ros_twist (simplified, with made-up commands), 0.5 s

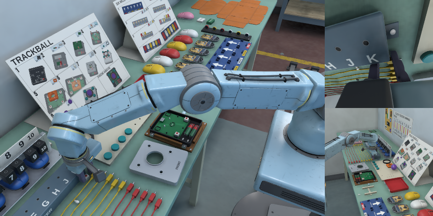R 632 430 15, 0 0 -100, -2 -100 0, 25. Camera 218 754 680, 34 -68 -65, -90 -44 0

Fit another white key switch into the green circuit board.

twist: {linear: {x: 0.001, y: -0.002, z: -0.001}, angular: {x: 0.00, y: 0.00, z: -0.01}}
gripper: {position: 0.008}
